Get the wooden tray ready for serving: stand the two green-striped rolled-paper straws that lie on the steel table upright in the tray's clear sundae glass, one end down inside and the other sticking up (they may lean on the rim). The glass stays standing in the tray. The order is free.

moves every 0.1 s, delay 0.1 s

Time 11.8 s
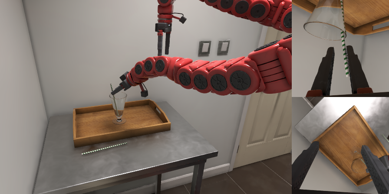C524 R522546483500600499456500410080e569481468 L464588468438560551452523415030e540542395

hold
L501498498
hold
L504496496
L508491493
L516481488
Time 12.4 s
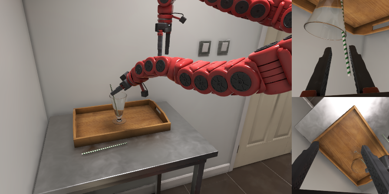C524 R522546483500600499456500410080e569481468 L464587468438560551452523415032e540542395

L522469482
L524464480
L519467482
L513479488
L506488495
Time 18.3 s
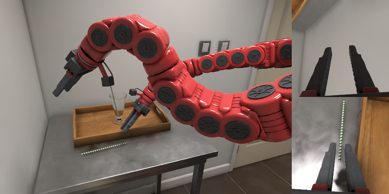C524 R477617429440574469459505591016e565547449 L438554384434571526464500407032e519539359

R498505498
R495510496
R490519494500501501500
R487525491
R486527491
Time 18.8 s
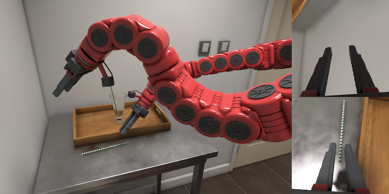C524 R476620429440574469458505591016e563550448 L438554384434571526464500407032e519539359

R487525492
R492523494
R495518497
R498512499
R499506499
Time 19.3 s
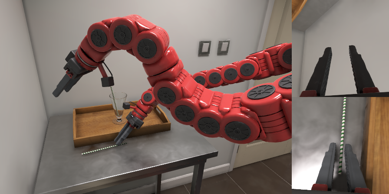C524 R470632426440574469459505591016e558563441 L438554384434571526464500407032e519539359

hold
hold
hold
R502498499500500500491
hold
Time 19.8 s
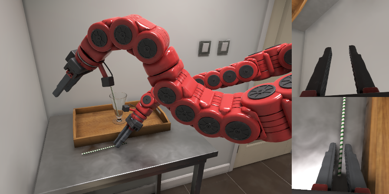C524 R469634425440574469459504591016e557565440 L438554384434571526464500407032e519539359

hold
hold
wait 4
R504497500
hold
R504497500
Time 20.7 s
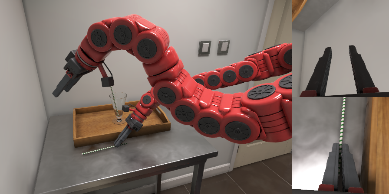C524 R469634425440574469459505591005e557564440 L438554384434571526464500407032e519539359

hold
hold
hold
R502492500
R502483501
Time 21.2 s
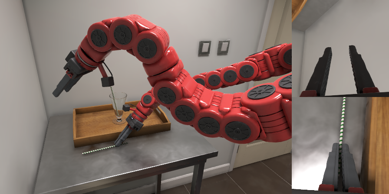C524 R470634425440574469459504591005e558564440 L438554384434571526464500407032e519539359

R502468505502498501500
R503455510505495503500
R503444517512487507500
R502440523520479511500
R501441527527472515500
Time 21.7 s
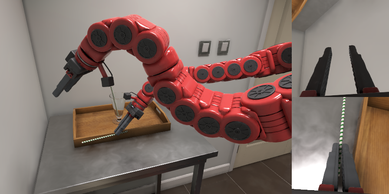C524 R470621428439573470454498589005e560557443 L438554384434571526464500407032e519539359

R502445528531469516500
R501447530533468516500
R501447531534467516500
R501449532534467515500
R501451533535468515500e502484514
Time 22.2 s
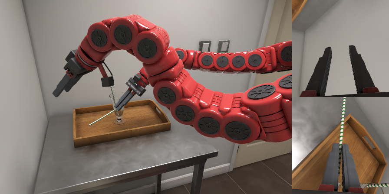C524 R470594442434571476427447544005e564545449 L438554384434571526464500407032e519539359

R500452535535469514500e500482516
R501453536536469514500
R500454538537469513500
R501456537538468512500
R501459538539468512500
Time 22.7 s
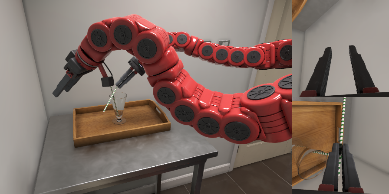C524 R470575458430569482436427475005e566536457 L438554384434571526464500407032e519539359

R500461538540469512500
R500465537540469511500
R500468537541469510500
R501473537539472509500
R501479536534476507500
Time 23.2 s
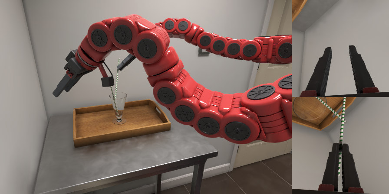C524 R469560473426566487468449420005e567525466 L438554384434571526464500407032e519539359

R501486530524483505500
R501491523514490503500
R501497513506496501500
hold
R501499500501500500500
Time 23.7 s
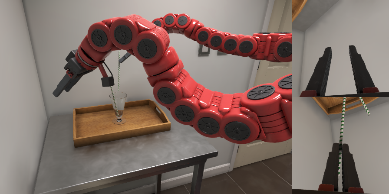C524 R469555485424565491493479403005e567521472 L438554384434571526464500407032e519539359

hold
hold
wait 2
R501500499
R501501498
hold
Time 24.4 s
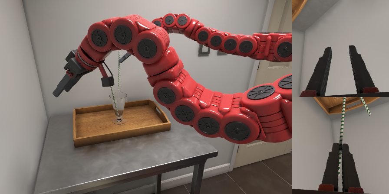C524 R469555486424565492493479402005e567520472 L438554384434571526464500407032e519539359

hold
R501499499
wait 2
R501506499
R502515499
R502529499
R502538499501500501500
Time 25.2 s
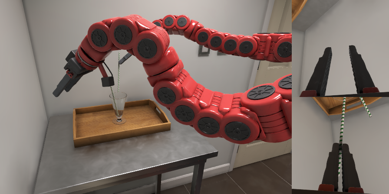C524 R469557485424565492493479402005e567522472 L438554384434571526464500407032e519539359

R501544500
R501545500e500526498
R501544500500500500500
R502540499
R502531499
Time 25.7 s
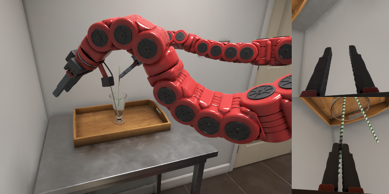C524 R469574486424564492493480402005e567534470 L438554384434571526464500407032e519539359

R502523498
R502515499
R502510499
R502505499
hold
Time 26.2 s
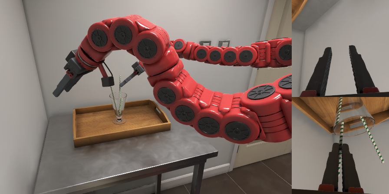C524 R469586486424564492493480402005e567540470 L438554384434571526464500407032e519539359

hold
R501499499
hold
hold
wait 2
R502497499
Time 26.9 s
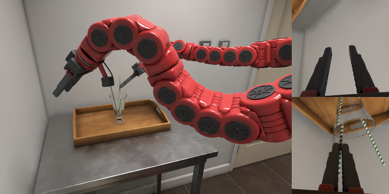C524 R469587486424565492493480402005e567541470 L438554384434571526464500407032e519539359

hold
hold
hold
R502499499500500500527
hold
hold
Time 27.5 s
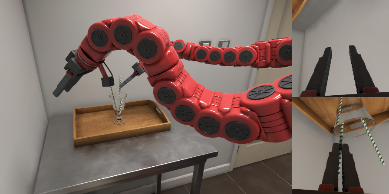C524 R469587486424565492493480402005e567541470 L438554384434571526464500407032e519539359

hold
hold
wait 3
R502497499
R507492499
R514485500
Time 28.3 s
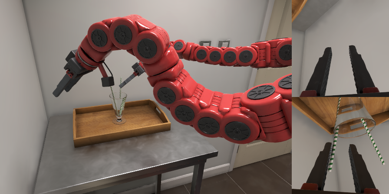C524 R469587486424565492493480402032e567541470 L438554384434571526464500407032e519539359

R525473500
R532460501
R537453502e517497495
R536451503
R529458502
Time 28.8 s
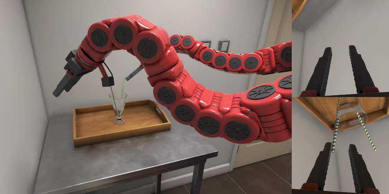C524 R479575486424564493493480402032e573543466 L438554384434571526464500407032e519539359

R520469500
R511483500
hold
R502497499 L501499499
hold
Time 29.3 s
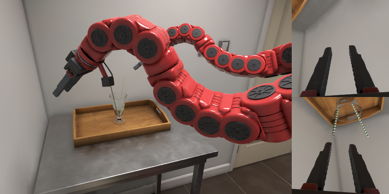C524 R488563487424564492493480402032e576540466 L438554384434571526464500407032e519539359

hold
hold
hold
hold
hold
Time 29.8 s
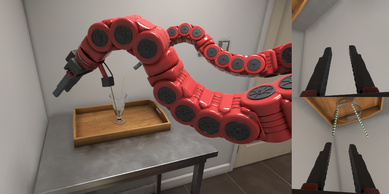C524 R488563487424565492493480402032e576540466 L438554384434571526464500407032e519539359

hold
hold
hold
hold
hold
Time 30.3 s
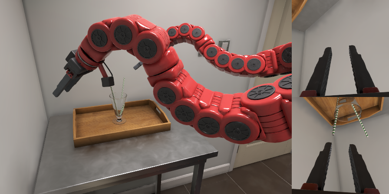C524 R488563487424565492493480402032e576540466 L438554384434571526464500407032e519539359

done
